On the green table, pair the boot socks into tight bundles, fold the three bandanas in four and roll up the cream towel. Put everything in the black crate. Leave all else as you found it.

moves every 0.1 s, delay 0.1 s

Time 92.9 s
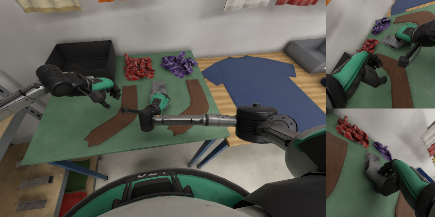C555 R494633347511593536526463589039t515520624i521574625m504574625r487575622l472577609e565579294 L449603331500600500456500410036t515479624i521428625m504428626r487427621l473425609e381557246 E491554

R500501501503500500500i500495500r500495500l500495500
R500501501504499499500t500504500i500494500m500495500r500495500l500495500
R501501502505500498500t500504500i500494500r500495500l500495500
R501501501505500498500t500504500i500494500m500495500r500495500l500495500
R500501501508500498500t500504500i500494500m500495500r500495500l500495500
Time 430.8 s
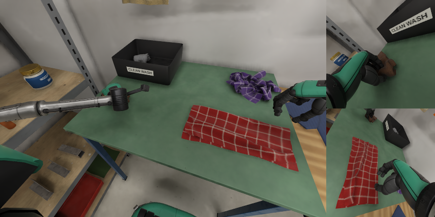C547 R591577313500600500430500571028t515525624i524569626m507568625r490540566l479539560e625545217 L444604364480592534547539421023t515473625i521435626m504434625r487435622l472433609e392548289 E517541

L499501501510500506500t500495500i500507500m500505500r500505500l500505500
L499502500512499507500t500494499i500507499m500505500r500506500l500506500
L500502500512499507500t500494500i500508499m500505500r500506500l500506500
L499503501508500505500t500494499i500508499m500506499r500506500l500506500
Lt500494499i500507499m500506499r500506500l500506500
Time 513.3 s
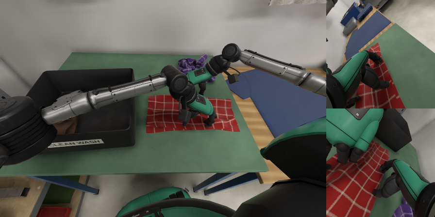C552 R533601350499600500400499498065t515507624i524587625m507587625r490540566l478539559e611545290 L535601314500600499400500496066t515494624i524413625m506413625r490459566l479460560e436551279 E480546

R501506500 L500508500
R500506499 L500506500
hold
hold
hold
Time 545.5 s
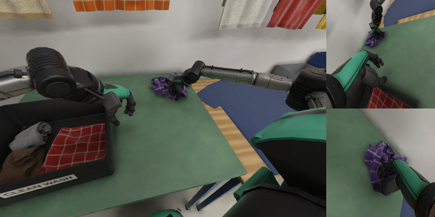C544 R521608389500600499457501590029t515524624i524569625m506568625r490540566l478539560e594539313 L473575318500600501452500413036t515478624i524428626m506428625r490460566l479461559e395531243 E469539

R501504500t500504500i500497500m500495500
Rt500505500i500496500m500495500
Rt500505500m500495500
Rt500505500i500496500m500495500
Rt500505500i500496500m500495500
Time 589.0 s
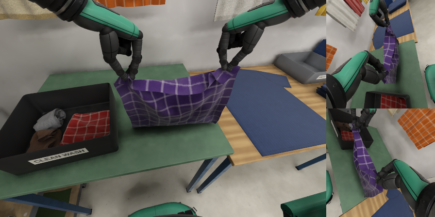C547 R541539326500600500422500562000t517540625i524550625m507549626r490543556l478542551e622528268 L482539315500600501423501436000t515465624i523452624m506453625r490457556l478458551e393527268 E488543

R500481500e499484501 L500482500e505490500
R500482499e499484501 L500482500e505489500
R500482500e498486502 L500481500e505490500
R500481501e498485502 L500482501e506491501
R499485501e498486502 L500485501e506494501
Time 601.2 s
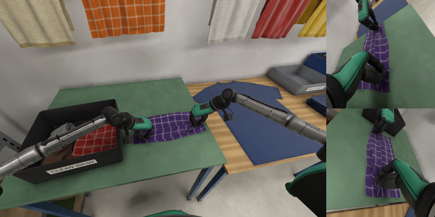C545 R543631355499600500401499515000t517540625i524550625m507549626r490543556l478542551e606564283 L481631335500600500414500449000t515465624i523452624m506453625r490457556l478458551e402571264 E488543

R500505500500495500500 L500505500500503500500
hold
hold
hold
L500500499
R500500500
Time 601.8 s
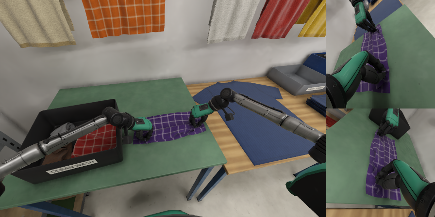C545 R543632355499600500400499507000t517540625i524550625m507549626r490543556l478542551e604566284 L481633335500600500411500454000t515465624i523452624m506453625r490457556l478458551e403570265 E488543

R500501500 L500501500
R500502500 L500501500
L500501500
R500502499 L500501500
L500502500
hold
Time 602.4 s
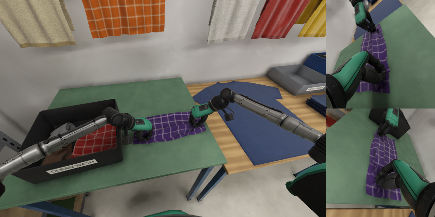C545 R543633355499600500400499507000t517540625i524550625m507549626r490543556l478542551e603566284 L481633335500600500411500454000t515465624i523452624m506453625r490457556l478458551e403570265 E488543

R500501500
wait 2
Rt499509497i499497499m499494497 Lt500494498m500503498
Rt498502498i500504500m500502498r500498502l500500501 Lt500499499i501495501m500495500r500501502l500500501
Rt498491499i501512500m500513499r500499504l501498506 Lt500506500i502484502m500484501r500501503l501502505
Rt498485500i501513500m500519500r500498509l501498507 Lt500511501i501480501m500479501r500501506l501503506
Rt498483500i500516500m500517500 Li500481500m500483500r500501505l501502506
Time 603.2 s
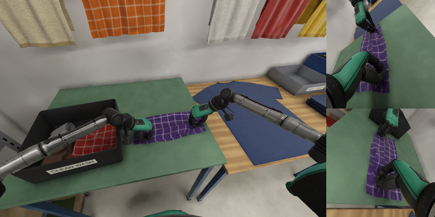C545 R543633355499600500400499507000t517540624i524553625m507553625r490542558l478541553e603566284 L481633335500600500411500454002t515465623i523449625m506448625r490458558l478459553e403570265 E488543

R500500500t499490500i499512500l500499504 Li500484500m500490500
Rt500494500i499510500r500500502l500500502 Li500489500r500500502
Rt500499500i499506500m499500500l500500501 Lt499502500i500492500m500499500r500500502l500500502
Rt500501500m500499500 Lt499502500i500496500r500500502l500500501
R501501500t500504500 L499500499i500496500r500501502
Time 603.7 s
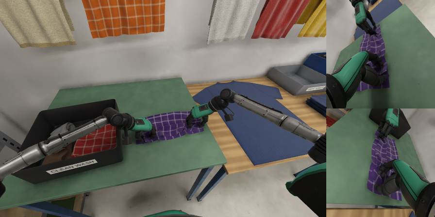C545 R543633355499600500400499507032t515524624i523571625m506569625r490541566l478539560e603566284 L481633335500600500411500454031t515475624i523426625m506431625r490459564l479461559e403570265 E488543

R502501500t500508499i500498500m500498499r500500499l500500499 L498501499t500496500i500500501m500501500
R503501500t501509498i500496500m500497499r500500497l501500497 L497501499t501491498i500503500m500503499r500500498l501500498
R504501500 L497501499t501491498i500505500r500500497
R504501500i500497500r500500497l501501497 L497501498l501500497
R503501500t500502500m500499500r500500497l501500498 L497501498m500502500r500500497
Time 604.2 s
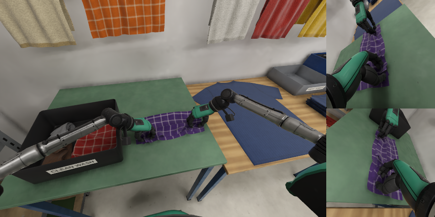C545 R544633355499600500400499507020t516533622i523569625m506567624r490541563l479539557e604566284 L480633335500600500411500454023t516468623i523426625m506433624r490460564l479461558e402570264 E488543

R503502499m500499500l500500498 L497501499t500499500l501500497
R503501499t500500501r500500497l500500498 L497501499t500500501m500501500r500500497
R504501500t500498501l500500498 L497501499t499502501r500499497l500500498
R503501500r500501498l500501498 L497501499m500499500r500499498l500499499
R503501500t499498501m500500501r500501500l500501500 L497501499t499502501m500499501r500498500
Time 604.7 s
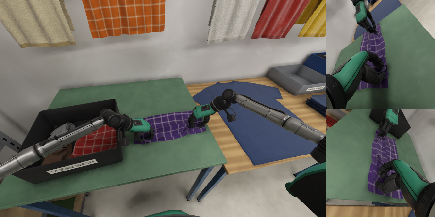C545 R545633355499600500400499507018t516534623i523568625m506565624r490541559l479540554e604565283 L479633334500600500411500454020t516466623i523428625m506435624r490460560l479461554e401570263 E488543

R503501499t499498501r500501502l500500502 L497501499t500502501i500500501r500499502l500499501
Rt500498501r500500503 L498501499t500502501l500500502
Rt500499500l500499502 Lr500501503l500500502
Rr500499502l500499502 Ll500501502
Rt500499500r500499502 Lm500501500r500501502
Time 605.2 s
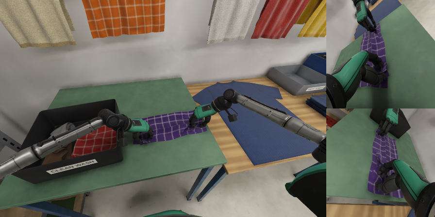C545 R546633355499600500400499507021t515531624i523568625m506566625r490541561l478540556e605565283 L478633334500600500411500454024t515469624i523427626m506434625r490459562l479460556e401570263 E488543

Rl501500502 Lr500500502l500500501
R501497500r500500502 L500497500l501500501
R501490500 L501490500
R499480502 L503480500t500504500i500504499m500498500r500500502l500500502
R497472503500499500500 L505472500500501500500t500506500m500496500l500500502
R493468508499498499500i501500501 L507468498500503500500i500502500
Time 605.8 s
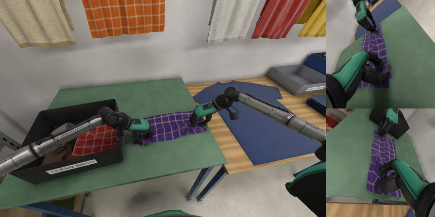C545 R546630355499600500400499507021t515531624i523568625m506566625r490540564l479540558e606564283 L478629333500600500411500454024t515470624i523429626m506434625r490459564l479461558e400569263 E488543

R488467514499497499500t500495500m500503500r500500502l500500502 L510468497500505500500
R484470519500496499500i501501500 L512471495499505500500
R482472522500495499500 L513473495499505500500
R481474524500496499500 L513475495499505500500
R481476525500496500500 L514476495500505500500
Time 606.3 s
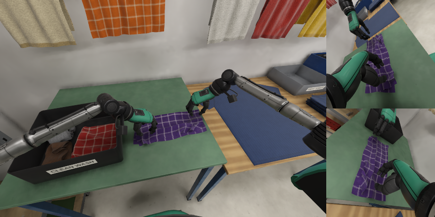C545 R540614362500600500400500501027t515526624i524568625m506568625r491540566l479540560e600562290 L483615332500600500408500460030t515475624i523431626m506431625r490459566l479461559e400565266 E488543

R482480524500496500500 L513480495500504500500
R483484522500497500500 L511483496500503500500
R485489518500498500500 L509488496500503500500
R489492513500498500500 L507492497
R494495507 L504496499
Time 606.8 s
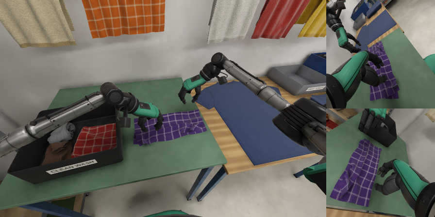C545 R532605374500600499400500495028t515526624i524569625m506568625r491540566l479540560e586559302 L489605330500600500406500466030t515475624i523431626m506431625r490459566l479461559e402562270 E488543

hold
R500500500
hold
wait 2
R500499500 L500499499
Re504501501 Le498500503
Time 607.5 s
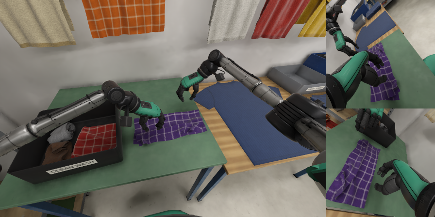C545 R530604375500600499400500494028t515526624i524569625m506569625r491540566l479540560e583558304 L490604329500600500406500467030t515475624i523431626m506431625r490459566l479461559e402562270 E488543

Re505505502 Le497503504
Re505510502 L500500500e498509505
R500497501e504512502 Le498511505
Re505514503 Le498513506
R500498500e505515503 Le498514507
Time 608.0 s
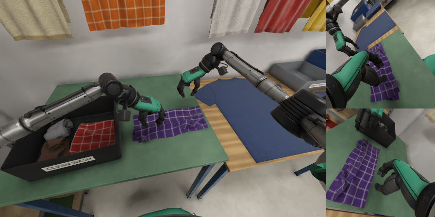C545 R530597374500600499400500494028t515526624i524569625m506568625r491540566l479540560e585554303 L491598328500600500406500467030t515475624i523431626m506431625r490459566l479461559e402558271 E488543

Re505516504 Le498515507
Re505516504 Le498515508
Re504517504 Le498515508
R500499500e504516504 Le499514508
Re503515504 Le499513508
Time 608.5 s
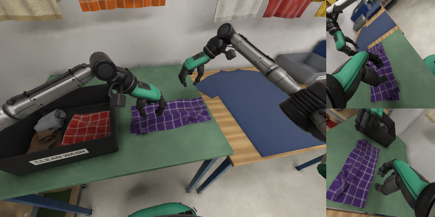C547 R531585371501600499400500494028t515526624i524569625m506569625r491540566l479540560e589550301 L491585324500600500406500467030t515475624i523431626m506431625r490459566l479461559e401553271 E488543

R500500499500500500500e503513504 L500500499e499512507
R500500499e502511503 Le499510506
Re501508503 L500500500e500507504
R499500500 Le500505503
hold
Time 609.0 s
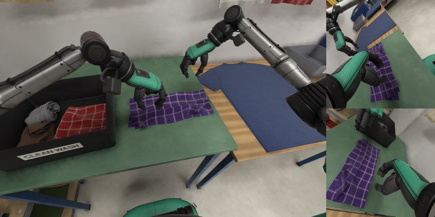C549 R532577368500600500400500494028t515526624i524569625m506568625r491540566l479540560e591548300 L492577321500600500406500467030t515475624i523431626m506431625r490459566l479461559e401551271 E488543

hold
hold
R501501499 L501501499
R503501498 L502501499500501500500 B501500502
R506501497500501500500 L504501499 B501500505
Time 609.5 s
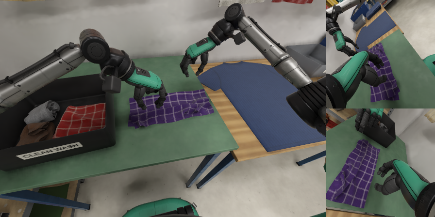C549 R532576367501600500400500494028t515526624i524569625m506568625r491540566l479540560e590549300 L492576321500600500406500467030t515475624i523431626m506431625r490459566l479461559e401551271 E488543

R509501496500502500500 L506501499500502500500 B502500508
R513501495500503500500 L508500498500502500500 B503500510
R515499493500503500500 L511499496500503500500 B504501513
R517500492500503500500 L513500496499503500500 B504501516
R519500490500503500500 L514501496500503500500 B505500518
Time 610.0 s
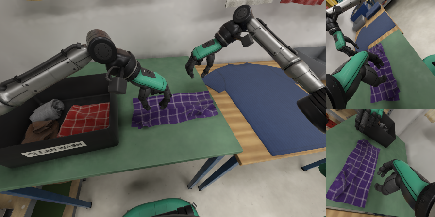C549 R538576365500600500400500498028t515526624i524569625m506569625r491540566l479540560e596549296 L496576320499600500404499471030t515475624i523431626m506431625r490459566l479461559e404551273 E488543

R521500489500504500500 L515500495500504500500 B506500519
R524501488499504500500 L517500494500505500500 B506501521
R525501487499504500500 L518500494500505500500 B506501523
R524500485500505500500 L517500493500504500500 B507500524
R525499485500505500500 L519500492500505500500 B507501524
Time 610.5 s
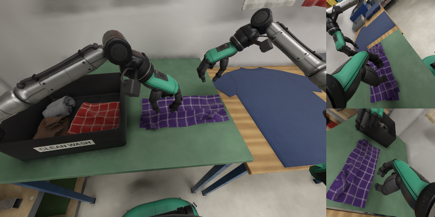C549 R549577359501600500400501505028t515526624i524569625m506569625r491540566l479540560e606548288 L505576317499600500402499478030t515475624i523431626m506431625r490459566l479461559e409551277 E488543

R527500484499505500500 L520500492500505500500 B507501525
R526500484499505500500 L519500492500505500500 B507501525
R525500483500505500500 L518500491500505500500 B507500525
R524500483500505500500 L518500491500505500500 B506501524
R523500483500504500500 L517500491500504500500 B506501523
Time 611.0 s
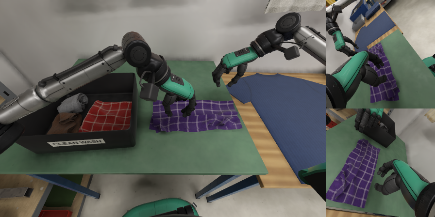C549 R562577351501600500401501514028t515526624i524569625m506569625r491540566l479540560e617544275 L514577313499600500401499487030t515475624i523431626m506431625r490459566l479461559e417551281 E488543

R521499483500504500500 L516499491500504499500 B506501522
R519500485500504500500 L514500492500504499500 B506500521
R518500487499504500500 L513500493500504500500 B505500519
R516500488499503500500 L512500493500503500500 B505500516
R513500489500502500500 L510500494500503500500 B504501514
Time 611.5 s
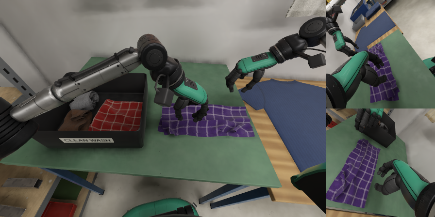C549 R572577343501600500402501521028t515526624i524569625m506569625r491540566l479540560e624534263 L522576309499600500400499494030t515475624i523431626m506431625r490459566l479461559e422552283 E488543

R510499490500502500500 L507500495 B504500512
R507500492500502500500 L505500496500502500500 B502500509
R505499495 L504500497 B502500506
R504500497
hold
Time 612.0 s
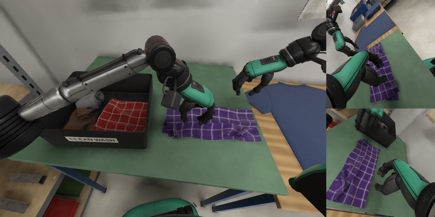C549 R576576340501600500403501524028t515526624i524569625m506569625r491540566l479540560e625526258 L525577307499600500400499497030t515475624i523431626m506431625r490459566l479461559e425552284 E488543

hold
hold
E491502
E470506
E449510
E440512
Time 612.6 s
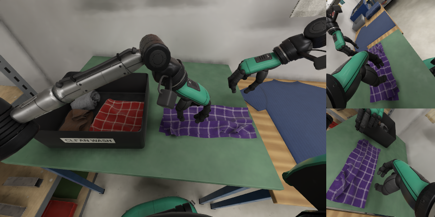C550 R570576344501600500402501519028t515526624i524569625m506569625r491540566l479540560e623526265 L521576309499600500400499491030t515475624i523431626m506431625r490459566l479461559e422551280 E485544

E453509
hold
hold
hold
hold
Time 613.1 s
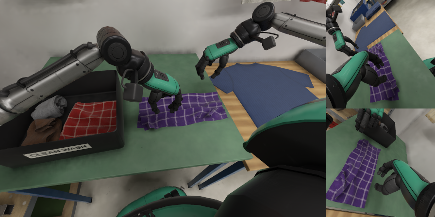C551 R547576356501600500400501500028t515526624i524569625m506569625r491540566l479540560e614525288 L505576312499600500404499473030t515475624i523431626m506431625r490459566l479461559e414551264 E474546

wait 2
R495501499500499500500t500497500i500502500m500503500 L505502501500501500500t500502500i500498500m500498500
R490503499500498500500t500491500i500508500m500508500 L511506502500502500500t500508500i500493500m500492500
R484506499500497500500t500486500i500513500m500513500 L518510504500503500500t500513500i500487500m500487500
R481509499500497500500t500484500i500516500m500516500 L521513506500504500500t500516500i500485500m500485500
R477512497500496501500 L524516507501504500500m500489500
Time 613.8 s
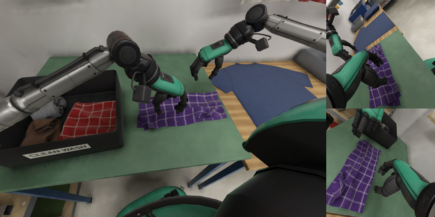C551 R542577355501600500400501497048t515515624i524579625m506579625r491540566l479540560e613528290 L510579313499600499403499475049t515485624i523421626m506421625r490459566l479461559e417552266 E474546

R476514497500496501500m500506500 L525518508501504499500
R475517496500496500500 L525519508501504499500
R475520496501497500500 L523521509500504499500
R477523496501497501500 L520521509500503500500e518499507
R480525496500497501500 L517521508500502500500e514493507
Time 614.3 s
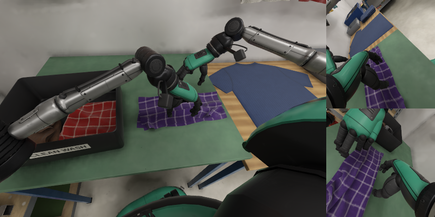C551 R530586354500600500400500490065t515507624i524587625m506587625r491540566l479540560e609537296 L522589317500600499402500482065t515493624i523413626m506413625r490459566l479461559e428555270 E474546

R483524495 L514518507501502499500e510490506
R486521495500499500500 L511516507e508492505
R490516496501499500500 L507513505e506493504
R493512498 L504509503e504495503
R497505499 L502503501500501500500
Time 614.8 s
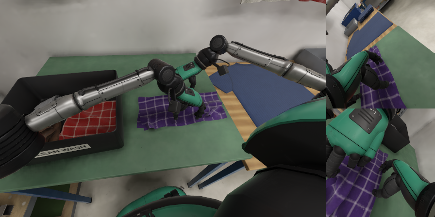C551 R523597351500600500401500487065t515507624i524587625m506587625r491540566l479540560e606544299 L528597321500600500401500485065t515493624i523413626m506412625r490459566l479461559e434551273 E474546

hold
L500500500
hold
R500500500
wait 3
R500501499 L499501502
R500502499499500500500 L499502505501499500500
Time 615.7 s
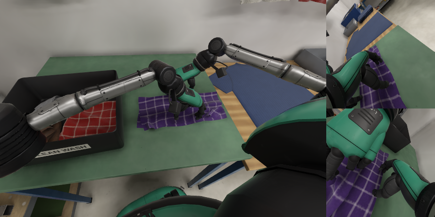C551 R522598351500600500401500487065t515507624i524587625m506587625r491540566l479540560e605545299 L528598321500600500401500486065t515493624i523413626m506412625r490459566l479461559e434550273 E474546

R501505498 L500505508
R501508498 L501508509
R501511498500500501500 L500510507
R501511498 L500511504
R500509499 L500509501
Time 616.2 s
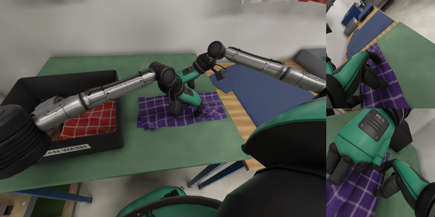C551 R523601351499600499401499487065t515507624i524587625m506587625r491540566l479540560e605545299 L528601324500600500401500485065t515493624i523413626m506412625r490459566l479461559e436552273 E474546

R500506499 L500506500
R500503500 L500503500
hold
hold
hold
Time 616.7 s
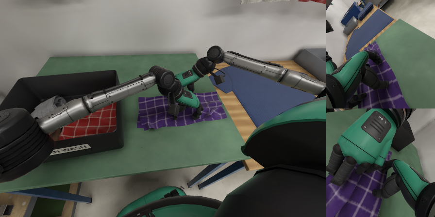C551 R523604350499600500401499487065t515507624i524587625m506587625r491540566l479540560e605546298 L528604325500600501401500485065t515493624i523413626m506412625r490459566l479461559e437553273 E474546

hold
L500502500
L500503500
L500504499
L500504499
L499505500
L499505500500500500500i501499500
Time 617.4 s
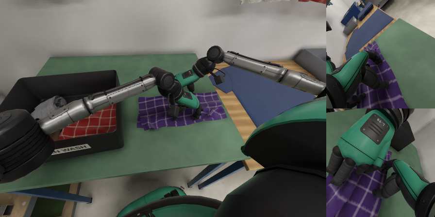C551 R523604350499600500401499487065t515507624i524587625m506587625r491540566l479540560e605546298 L528605325501600501401501485065t515493624i523414626m506413625r490459566l479461559e437554273 E474546

R500500500 L499504500
hold
Li500499500
hold
R500500500
Li500498500
hold
Lm500500501
R500501500 Lt500500501
hold
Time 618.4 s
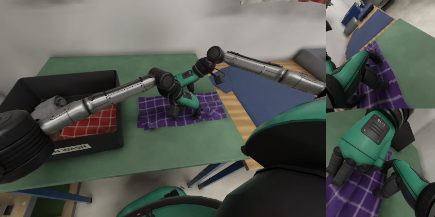C551 R523604350499600500401499487065t515507624i524587625m506587625r491540566l479540560e605546299 L528605325501600501401501485066t515494624i524413625m506413625r490459566l479461559e437554273 E474546

R500502500
R500502501
Lt500499500i500501500m500502500
L499504500t500494500i500503500m500504500r500500498l500500498
R500500500 Lt500493499i500504500m500504499r500500497l501500497
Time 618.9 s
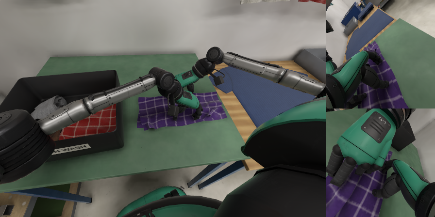C551 R523605350499600500401499487065t515507624i524587625m506587625r491540566l479540560e605546299 L528605325501600501401501485065t515494625i524413626m506413625r490459566l479461559e437554273 E474546

Lt500492499m500504499
Li500504500m500504500r500500497l501499497
Li500504500m500504500r500500497
R500500501 Lt501499500i500504500l500500498
R500501503 Li500504500r499499499l500500499
